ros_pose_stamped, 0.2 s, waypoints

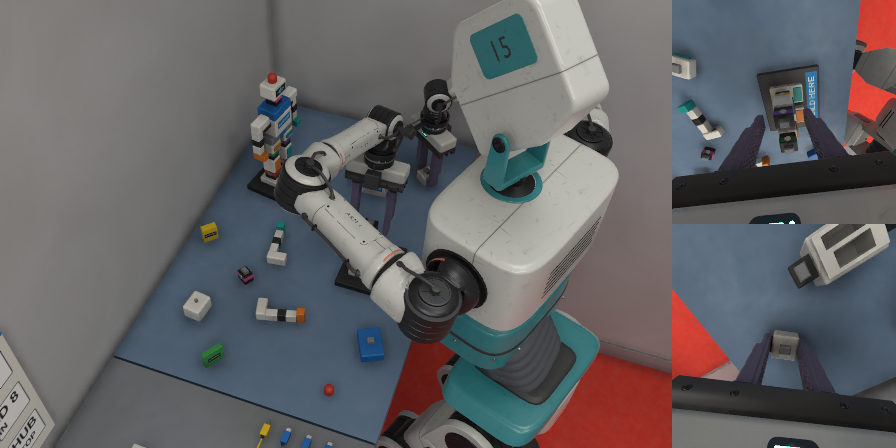R 439 -335 17, 0 0 -100, 96 -30 0, 40. L 384 -36 124, -7 19 -98, -93 -37 -1, 63. Base. Camera -293 857 1389, 43 -50 -75, -75 -66 1
right_pose: {position: {x: 0.4387, y: -0.3355, z: 0.0172}, orientation: {x: 0.805, y: 0.593, z: 0.000, w: 0.000}}
right_gripper: {position: 0.0402}
left_pose: {position: {x: 0.3839, y: -0.0356, z: 0.1238}, orientation: {x: -0.822, y: 0.560, z: 0.084, w: 0.060}}
left_gripper: {position: 0.0625}
base: {forward: 0.0000, left: 0.0000, turn_left: 0.000}

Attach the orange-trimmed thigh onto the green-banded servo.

right_pose: {position: {x: 0.4391, y: -0.3360, z: 0.0173}, orientation: {x: 0.805, y: 0.593, z: 0.000, w: 0.000}}
right_gripper: {position: 0.0302}
left_pose: {position: {x: 0.3836, y: -0.0356, z: 0.1232}, orientation: {x: -0.822, y: 0.560, z: 0.084, w: 0.061}}
base: {forward: 0.0001, left: 0.0001, turn_left: 0.000}
